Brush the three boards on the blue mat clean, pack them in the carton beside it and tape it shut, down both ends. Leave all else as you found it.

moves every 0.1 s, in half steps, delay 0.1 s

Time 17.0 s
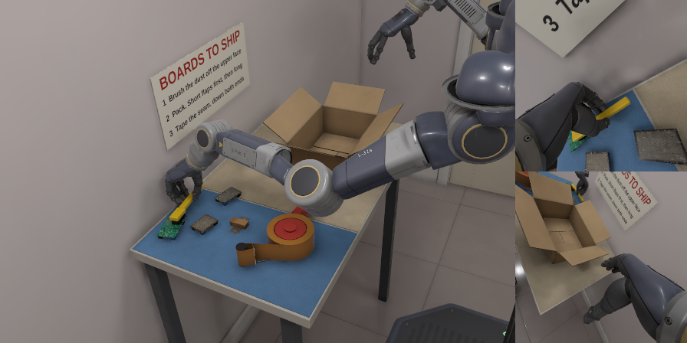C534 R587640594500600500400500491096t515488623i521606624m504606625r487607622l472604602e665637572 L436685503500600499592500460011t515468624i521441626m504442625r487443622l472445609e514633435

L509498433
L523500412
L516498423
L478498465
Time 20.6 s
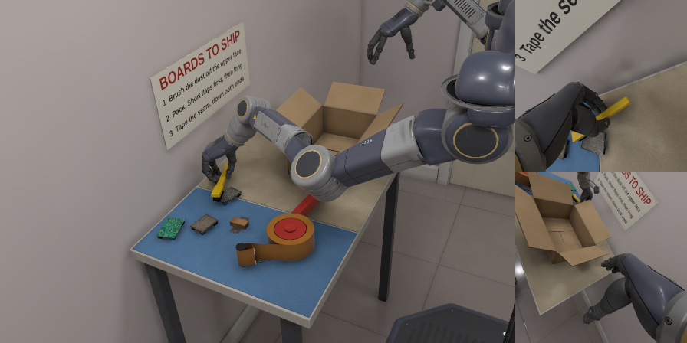C534 R587640595500600500400500491096t515488623i521606624m504606625r487607622l472604602e665637572 L459685526500600499597500476011t515468624i521442626m504442625r487444621l472445609e519635448

L547498534
L549498501e502512489
L546498463
L512498446
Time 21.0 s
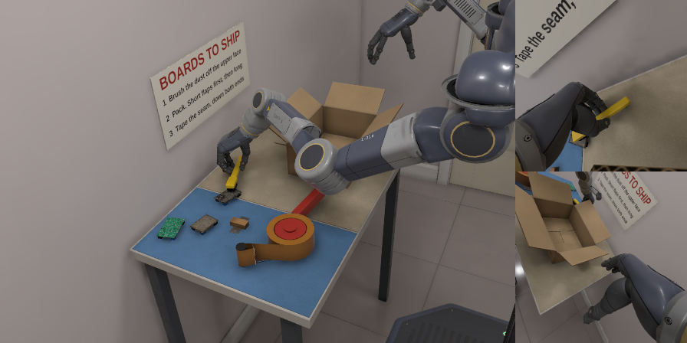C534 R587640595500600500400500491096t515488623i521606624m504606625r487607622l472604602e665637572 L468685532500600499597500476011t516468624i521442626m504442625r488443622l472445609e520637450

L476498447
L458500452
L454500462
L451498495
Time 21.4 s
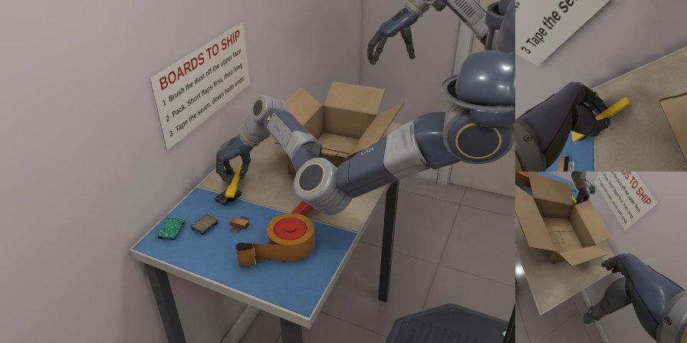C534 R587640594500600500400500491096t515488623i521606624m504606625r487607622l472604602e665637572 L466685522500600500597500476011t516468624i521442626m504442625r488443621l472445609e519640441

L459498526
L503498535
L548498525e506502511
L570498516e507514497
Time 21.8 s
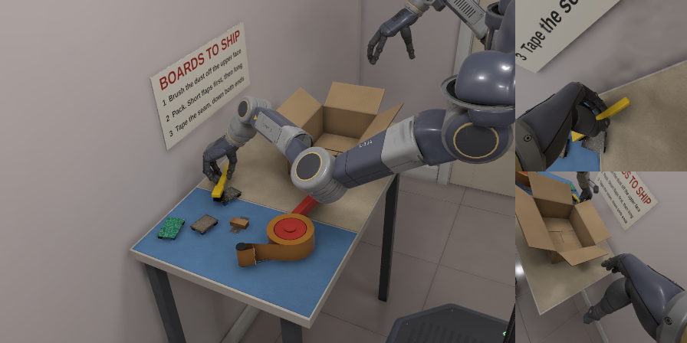C534 R587640595500600500400500491096t515488623i521606624m504606625r487607622l472604602e665637572 L460685525500600499597499476011t516468624i521442626m504442625r488443621l472445609e519637446

L563498515e508512504
L519500529
L475500535
L465498498
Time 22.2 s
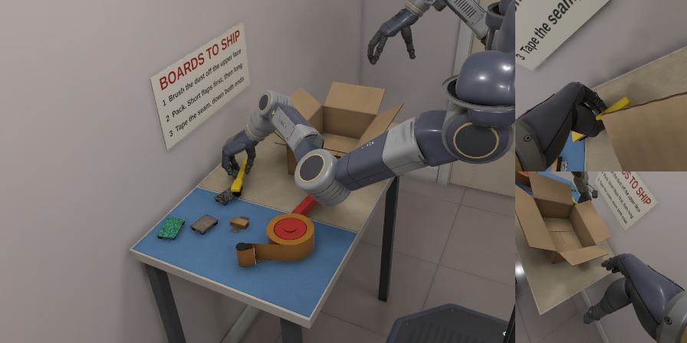C534 R587640594500600500400500491096t515488623i521606624m504606625r487607622l472604602e665637572 L470685530500600500597500476011t516468624i521442626m504442625r488443621l472445609e520638448

L475498452
L481498426
L481498432
L468498478
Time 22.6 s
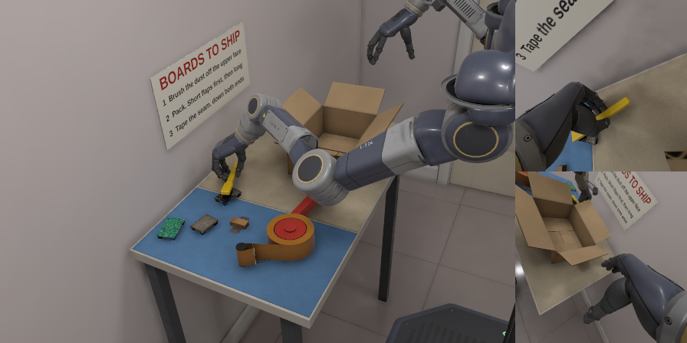C534 R587640595500600500400500491096t515488623i521606624m504606625r487607622l472604602e665637572 L464685524500600499597500476011t516468624i521442626m504442625r488443621l472445609e519639443

L461500527
L490498548
L526498548e507482540
L544498543
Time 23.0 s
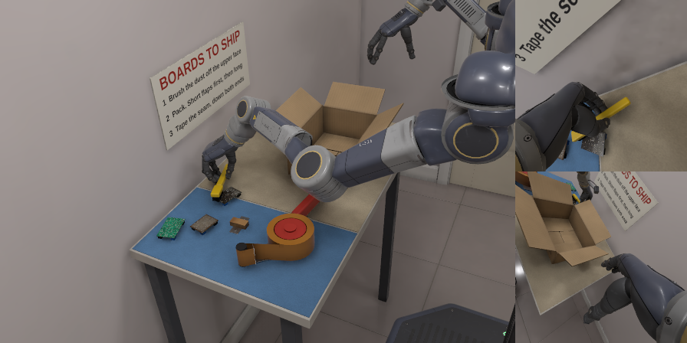C534 R587640595500600500400500491096t515488623i521606624m504606625r487607622l472604602e665637572 L458685526500600499597500476011t516468624i521442626m504442625r488443621l472445609e519636448

L548498531
L551498498
L544498464
L511498449
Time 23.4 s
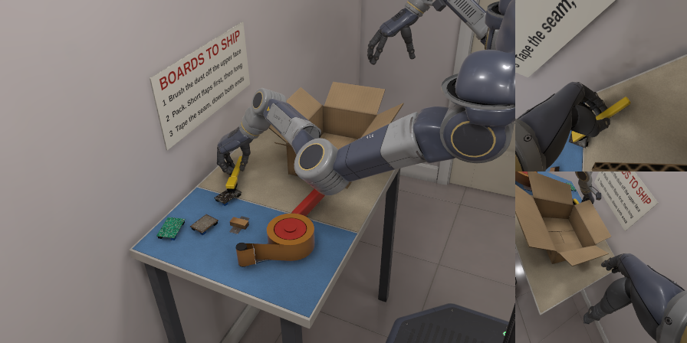C534 R587640595500600500400500491096t515488623i521606624m504606625r487607622l472604602e665637572 L469685532500600499597500476011t516468624i521442626m504442625r488443621l472445609e520637450

L477498449
L458500452e488498468
L459500458
L473498474
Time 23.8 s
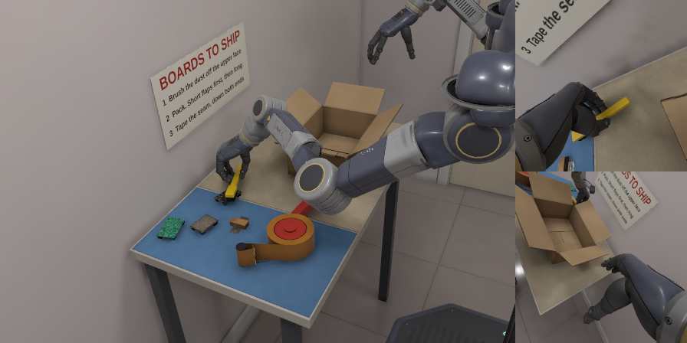C534 R587640594500600500400500491096t515488623i521606624m504606625r487607622l472604602e665637572 L466685521500600500597500476011t516468624i521442626m504442625r488443621l472445609e519640440

hold
hold
hold
L499486496
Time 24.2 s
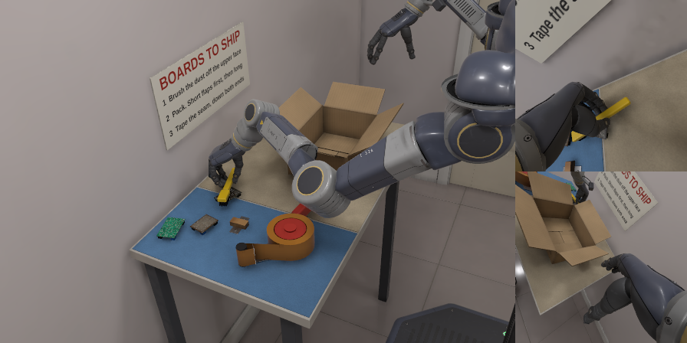C534 R587640595500600500400500491096t515488623i521606624m504606625r487607622l472604602e665637572 L463685518500600499597500476011t516468624i521442626m504442625r488443621l472445609e518640439

L495476491
L476476470
L460484449
L456498444
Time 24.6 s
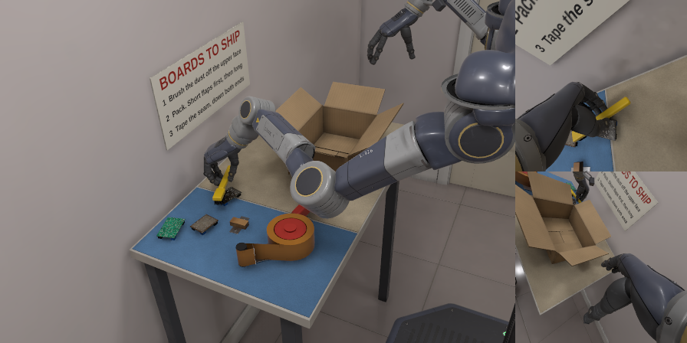C534 R587640595500600500400500491096t515488623i521606624m504606625r487607622l472604602e665637572 L459681514500600499597500476011t516468624i521442626m504442625r488443621l472445609e517639437

L463510452
L476518470
L496520482e500504489
L524514474e506516470
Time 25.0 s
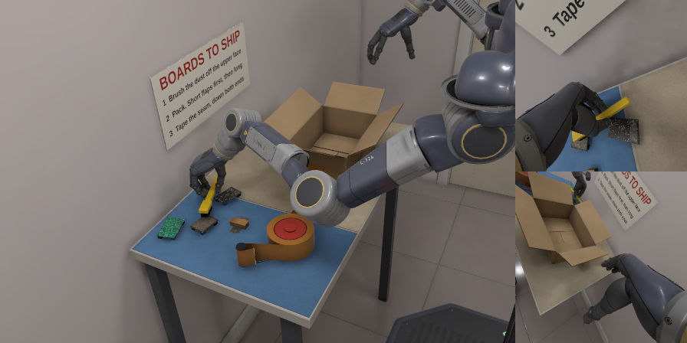C534 R587640594500600500400500491096t515488623i521606624m504606625r487607622l472604602e665637572 L452683506500600500597500476011t516468624i521442626m504442625r488443621l472445609e517640431

L542502459
L520498452t501485496m500501500r500501499
L486500452
L466500455
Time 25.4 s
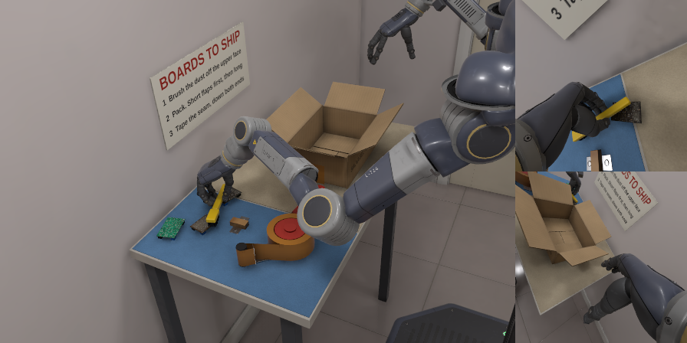C534 R587640594500600500400500491096t515488623i521606624m504606625r487607622l472604602e665637572 L456684498499600500597500476011t516468624i521442626m504441625r488443621l472445609e519644423

L461500463
L454498496
L452498531
L483498547e483472547
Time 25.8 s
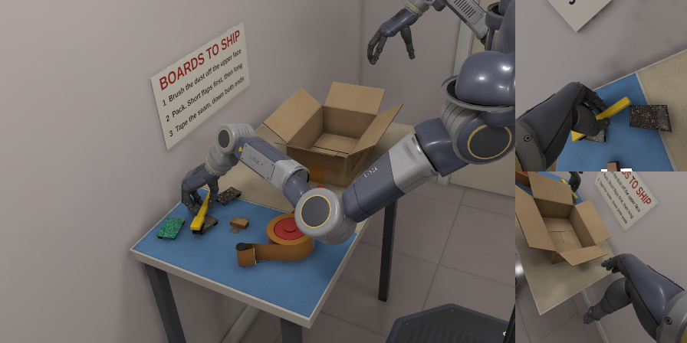C534 R587640594500600500400500491096t515488623i521606624m504606625r487607622l472604602e665637572 L447685494500600500597500476011t516468625i521441626m504441625r488442621l472445609e518643422

L517498545
L536498540
L542498533i499510496m500503499r500501499
L549498499
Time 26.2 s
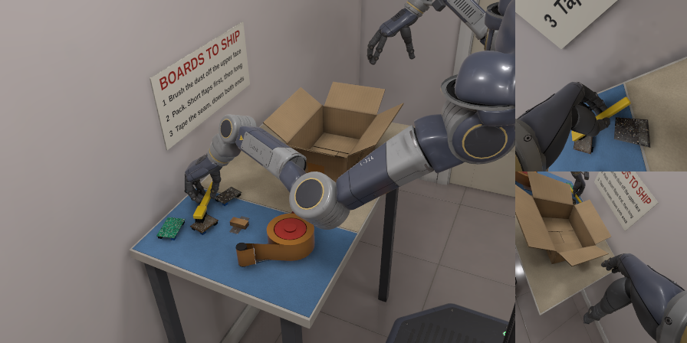C534 R587640595500600500400500491096t515488623i521606624m504606625r487607622l472604602e665637572 L450685504500600499597500476011t516468625i521441626m504441625r488442621l472445609e516640429

L548498469
L507500461
L459500470
L435500480r500500501e482470509
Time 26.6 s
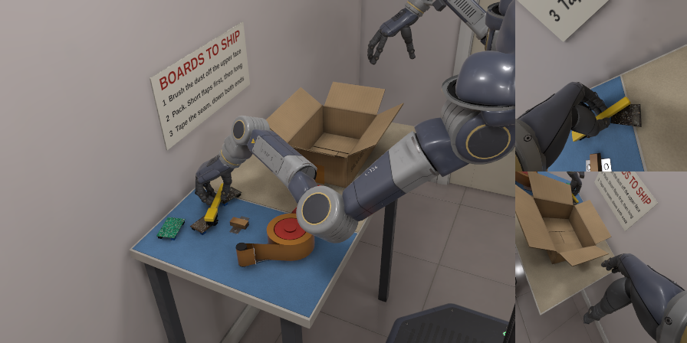C534 R587640594500600500400500491096t515488623i521606624m504606625r487607622l472604602e665637572 L454685499500600500597500476011t516468625i521441625m504441625r488442621l472445609e519644424

L442500481
L487498466
L535498461r500502499
L537498497
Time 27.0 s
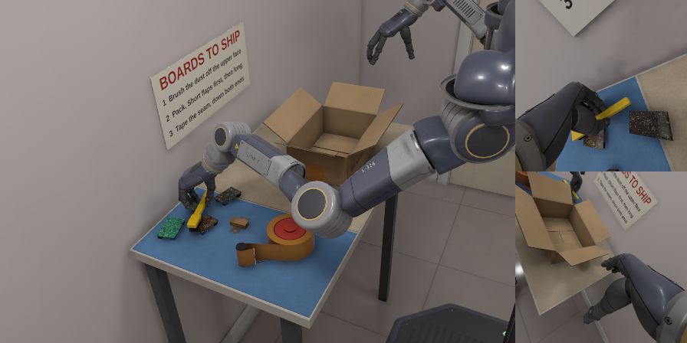C534 R586640595500600500400500491096t515488623i521606624m504606625r487607622l472604602e665637572 L447685494500600499597500476011t516468625i521441625m504441625r488441622l472445609e517641424

L518498542
L507500566
L510500560
L530498517e501502504
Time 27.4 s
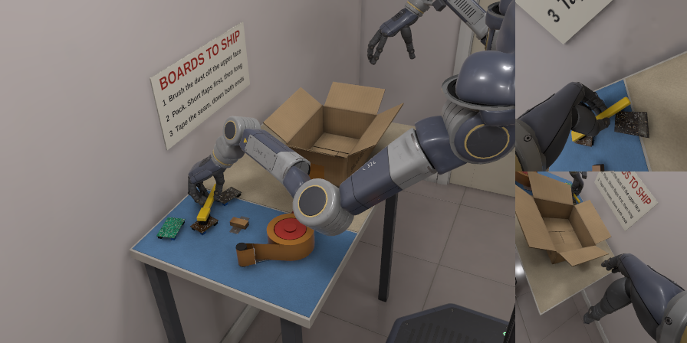C534 R587640595500600500400500491096t515488623i521606624m504606625r487607622l472604602e665637572 L451685503500600499597500476011t516468625i521441625m504441625r488442621l472445609e518642427

L544498471e511522460
L521498447e511520455
L485498450e505506468
L466500455e499496479
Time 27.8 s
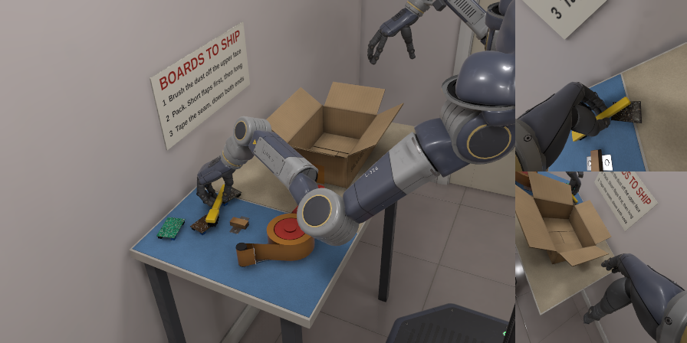C534 R587640594500600500400500491096t515488623i521606624m504606625r487607622l472604602e665637572 L456684497499600499597500476011t516468625i521441625m504441625r488442621l472445609e519644423

L461502465
L454498496
L454498530
L483498545
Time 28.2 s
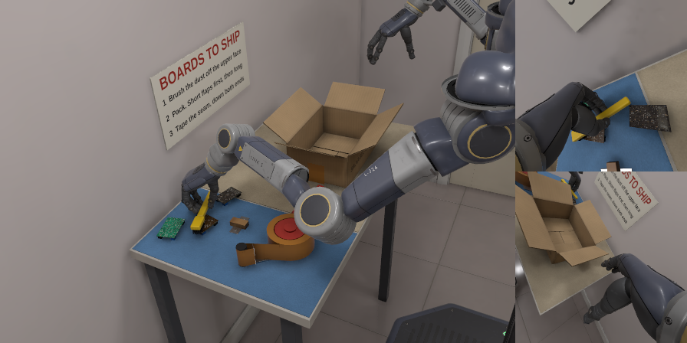C534 R587640594500600500400500491096t515488623i521606624m504606625r487607622l472604602e665637572 L447685494500600499597500476011t516468625i521441625m504441625r488442621l472445609e518642421

L517498545
L534498541
L537498537t500486495r500500501
L525498521
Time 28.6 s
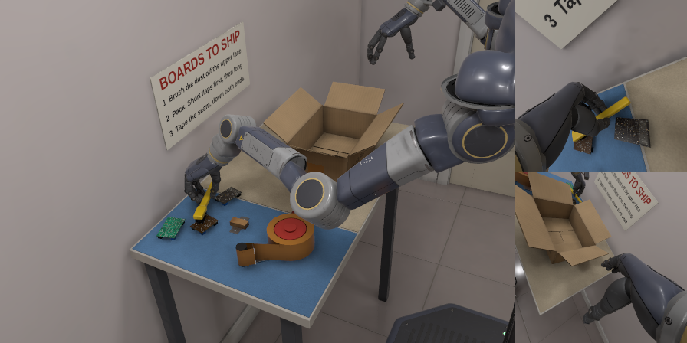C534 R587640595500600500400500491096t515488623i521606624m504606625r487607622l472604602e665637572 L450685504500600499597500476011t516468625i521441625m504441625r488442621l472445609e517640430

hold
L501500497r500503499
hold
L501498497
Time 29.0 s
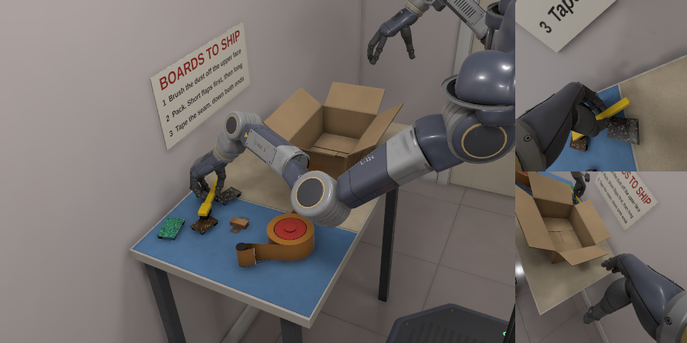C534 R587640595500600500400500491096t515488623i521606624m504606625r487607622l472604602e665637572 L452685506500600499597500476011t515468624i521441625m504441625r487442622l472445609e517640431

L501486497e493488498
L502472493
L508464471500506500500
L520468445502512499500
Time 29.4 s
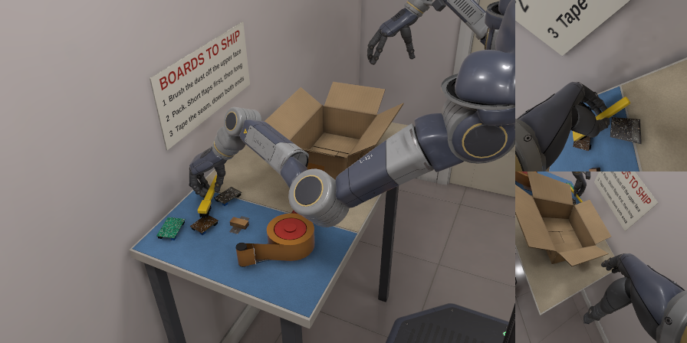C534 R587640595500600500400500491096t515488623i521606624m504606625r487607622l472604602e665637572 L452681505500600499597500476011t515468624i521442625m504441625r487442622l472445609e516639430

L527482424502518499500
L531494412499520498500
L534502408499522498500e533530413
L535504410500522500500
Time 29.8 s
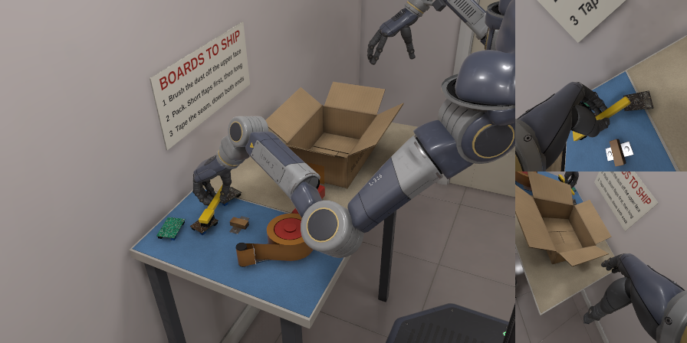C534 R587640594500600500400500491096t515488623i521606624m504606625r487607622l472604602e665637572 L458678488500600500593500463011t515468624i521442625m504441625r487442622l472445609e520644414

L530504416500520500500
L526508426499518498500
L518518451499512498500
L511530477
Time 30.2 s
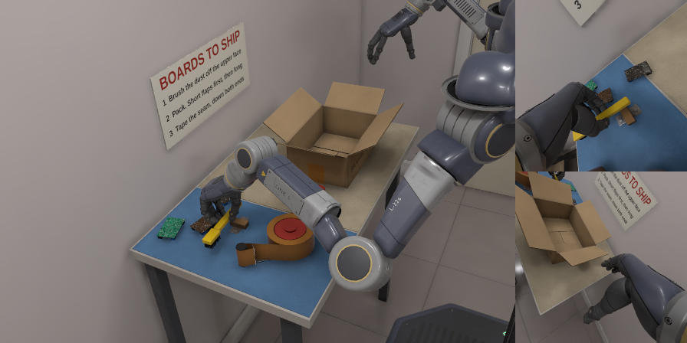C534 R587640594500600500400500491096t515488623i521606624m504606625r487607622l472604602e665637572 L464679471500600500587500450011t515468624i521442625m504441625r487442622l472445609e530651398

L504532492
L501528497
L501514497500500500500i499509497m500504498
hold
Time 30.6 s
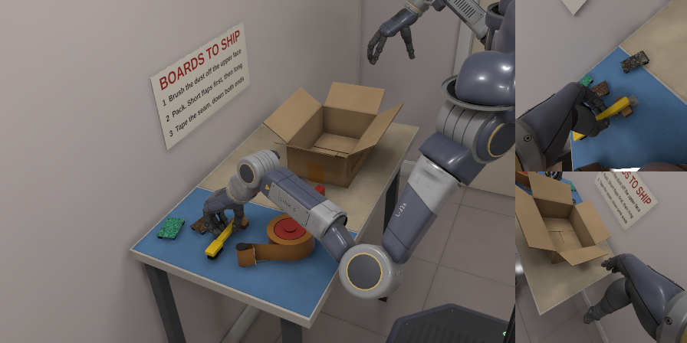C534 R587640595500600500400500491096t515488623i521606624m504606625r487607622l472604602e665637572 L465686470500600500586500449011t515468624i521442625m504441625r487442622l472445609e535654397

hold
hold
L500484500
L500472506e481484501
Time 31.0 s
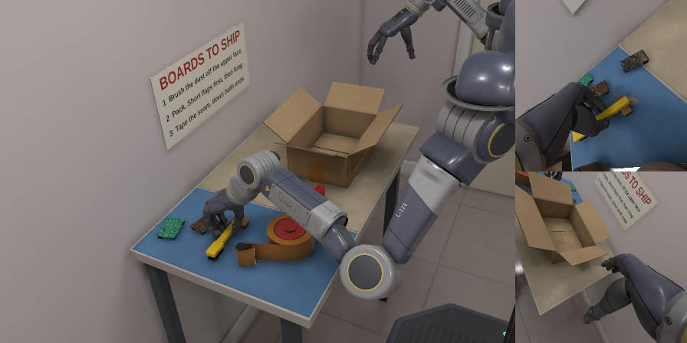C534 R587640594500600500400500491096t515488623i521606624m504606625r487607622l472604602e665637572 L465686470500600500586500449011t515468624i520441625m504442625r487443622l472445609e535654397

L501470536500494500500e469480520
L503478570500490500500e460480547
L504488590500488500500e456480566
L502496597501486502500e459480573
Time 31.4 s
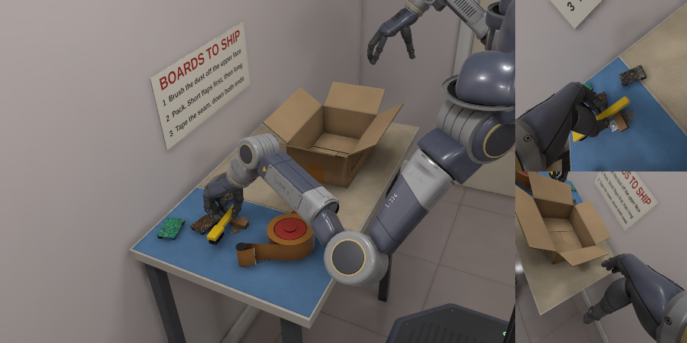C534 R587640594500600500400500491096t515488623i521606624m504606625r487607622l472604602e665637572 L465680480501600500588499453011t515468624i520441625m504442625r487443622l472445609e529651401

L502500597501484502500
L502498597500484500500
L502498597500486500500
L502498597501486502500
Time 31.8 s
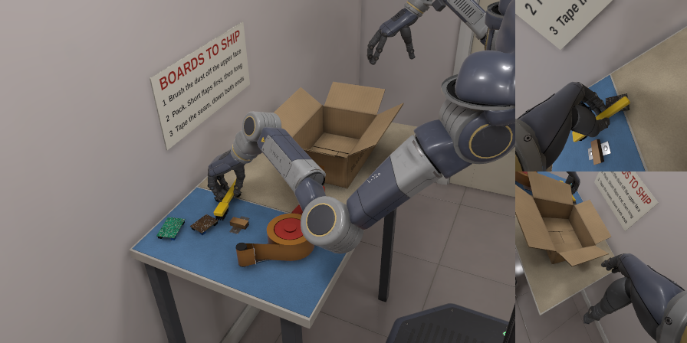C534 R587640594500600500400500491096t515488623i521606624m504606625r487607622l472604602e665637572 L465680503501600500593499464011t515468624i520441625m504442625r487443622l472445609e521646419

L502498596501486502500e486464595
L503498593501486502500e493460596
L503502587501486502500e503462595
L502508574501488502500
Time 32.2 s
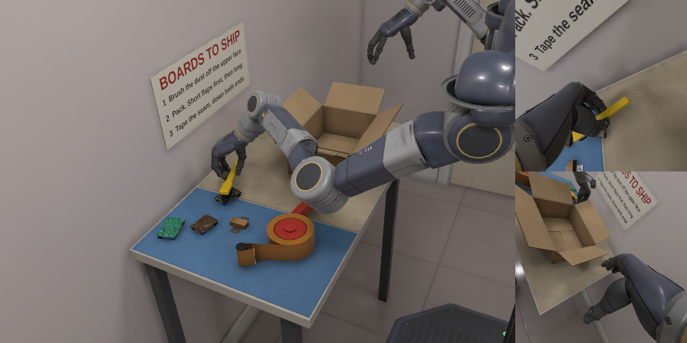C534 R587640595500600500400500491096t515488623i521606624m504606625r487607622l472604602e665637572 L465681524500600500597499474011t515468624i520441625m504442625r487443622l472445609e518638440

L501516542
L504522511500498500500
L522516479
L542506463
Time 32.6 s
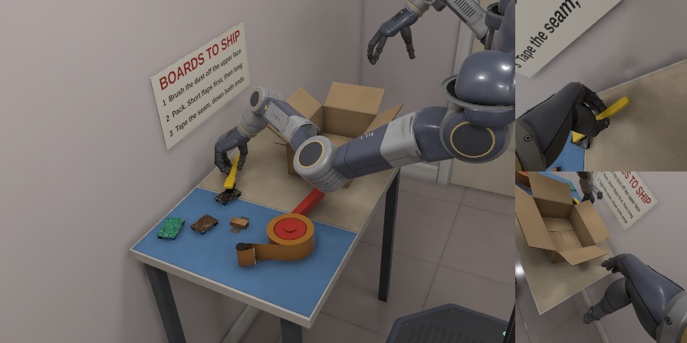C534 R587640595500600500400500491096t515488623i521606624m504606625r487607622l472604602e665637572 L466684532500600499598499478011t515468624i520441625m504442625r487443622l472445609e520635452

L534500477
L512498504
L483500528500500500500
L464500541
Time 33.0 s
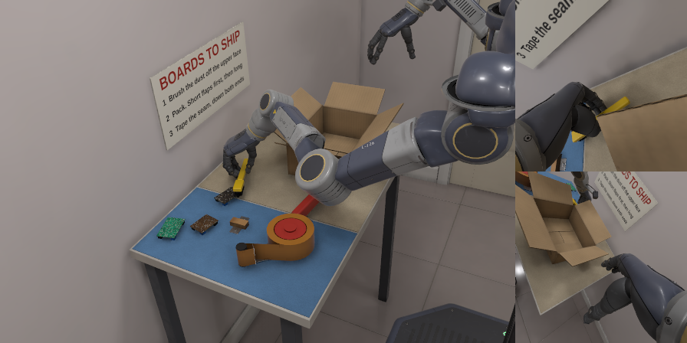C534 R587640594500600500400500491096t515488623i521606624m504606625r487607622l472604602e665637572 L471685530500600499598500478011t515468624i520441625m504442625r487443622l472445609e520639447

L476498533
L501496515
L526496484
L538498460e493526452
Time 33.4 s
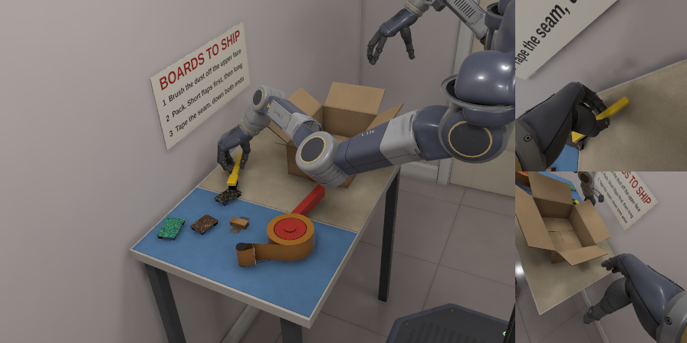C534 R587640595500600500400500491096t515488623i521606624m504606625r487607622l472604602e665637572 L468685536500600499598500478011t515468624i520441625m504442625r487443622l472445609e522634456

L526500460
L503500480
L476500511
L459498534
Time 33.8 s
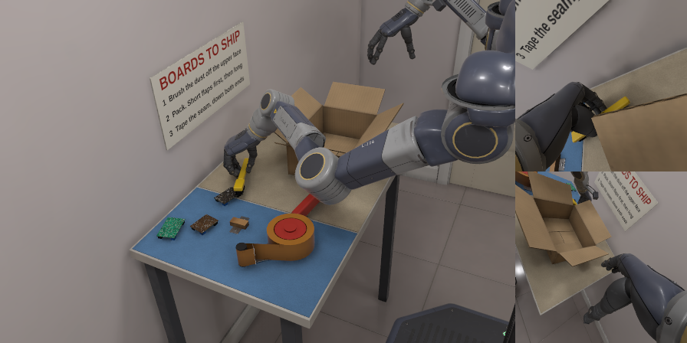C534 R587640594500600500400500491096t515488623i521606624m504606625r487607622l472604602e665637572 L471685530500600500598500479011t515468624i520441626m504442625r487443622l472445609e520638448

L467496521
L489498493
L519498465
L540498453
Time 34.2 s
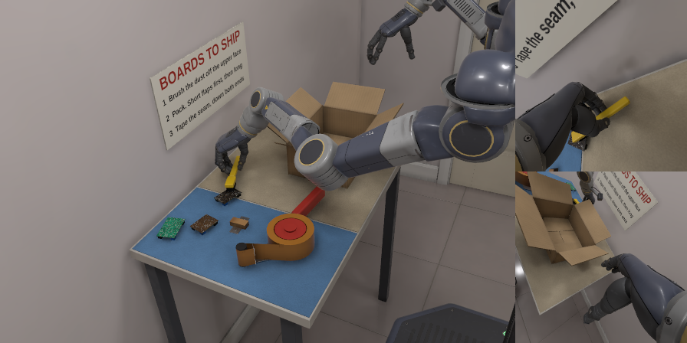C534 R587640595500600500400500491096t515488623i521606624m504606625r487607622l472604602e665637572 L466685533500600499598500478011t515468624i520441626m504442625r487443622l472445609e521634453

L536498476
L514500510
L485500533
L464500541
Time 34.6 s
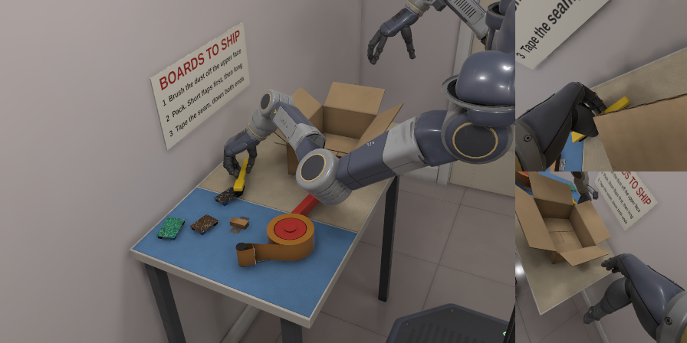C534 R587640594500600500400500491096t515488623i521606624m504606625r487607622l472604602e665637572 L471685531500600500598500479011t515468624i520441626m504442625r487443622l472445609e521639448

L469498520
L488496490
L515498465e490516461
L536498454
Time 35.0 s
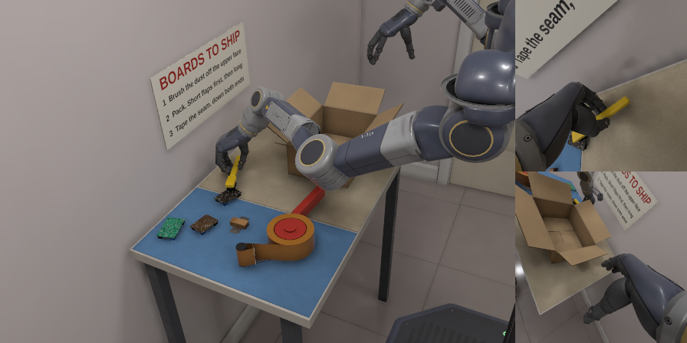C534 R587640595500600500400500491096t515488623i521606624m504606625r487607622l472604602e665637572 L466685533500600499598500479011t515468624i520441625m504442625r487443622l472445609e521635454

L531498469
L513500489
hold
hold
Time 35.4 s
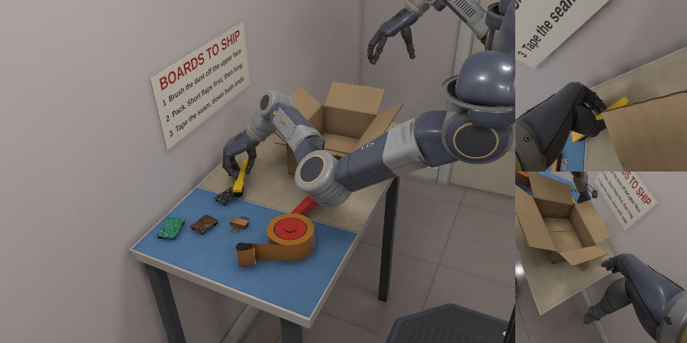C534 R587640595500600500400500491096t515488623i521606624m504606625r487607622l472604602e665637572 L471685528500600500598500479011t515468624i520441626m504442625r487443622l472445609e520639446

L499480498t499486496i500509497
L498464490
L496464461500506500500
L494472427500512500500
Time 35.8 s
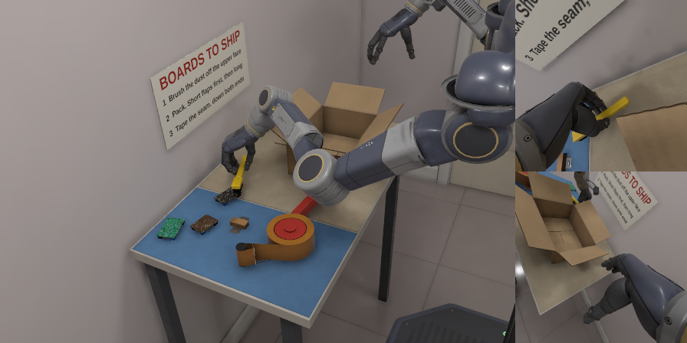C534 R587640595500600500400500491096t515488623i521606624m504606625r487607622l472604602e665637572 L471680527500600499598500478011t515468624i521441625m504442625r487443622l472445609e519638446

L489484404502514499500e495524406
L488494393502514499500e503526401
L489500391499516498500e513528403
L490502393499516498500e521528409
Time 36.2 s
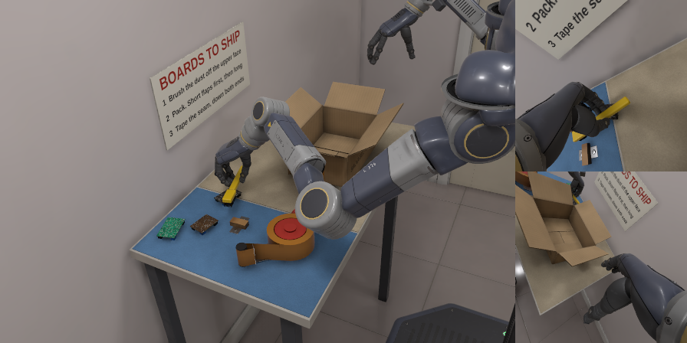C534 R587640594500600500400500491096t515488623i521606624m504606625r487607622l472604602e665637572 L469678506500600500595500468011t515468624i521441625m504442625r487443622l472445609e519643427

L488502393500516500500e529524412
L489502395500516500500e534518419
L489502397499514498500e537514427
L489504404499512498500e536512435
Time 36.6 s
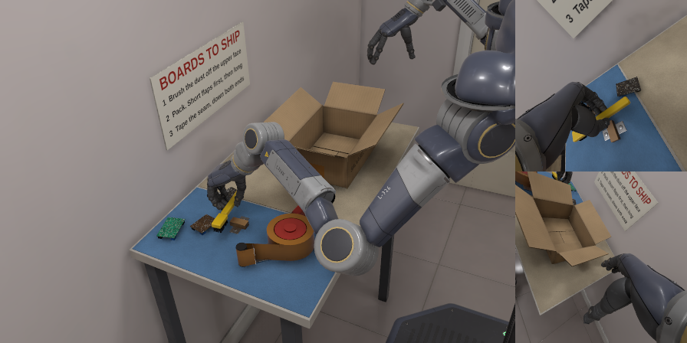C534 R587640594500600500400500491096t515488623i521606624m504606625r487607622l472604602e665637572 L466678483500600500590500456011t515468624i521441625m504442625r487443622l472445609e525649407

L494516432500510500500
L497528463
L500534483
L500530494
